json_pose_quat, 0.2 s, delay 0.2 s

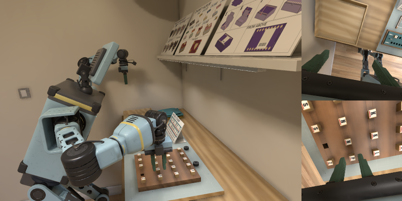R 439 -390 92, 0 1 -100, 100 -2 0, 32. L 358 394 352, 0 0 -100, 0 -100 0, 110. Base. Camera 326 -1093 554, 14 96 -24, 98 -16 -8
{"right": {"position": [0.439, -0.390, 0.092], "rotation": [0.004, -0.714, -0.700, -0.002], "gripper": 0.032}, "left": {"position": [0.358, 0.394, 0.352], "rotation": [0.000, 1.000, 0.000, 0.000], "gripper": 0.110}, "base": [0.000, 0.000, 0.000]}

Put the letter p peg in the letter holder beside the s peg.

{"right": {"position": [0.438, -0.399, 0.080], "rotation": [0.001, -0.714, -0.701, 0.001]}}
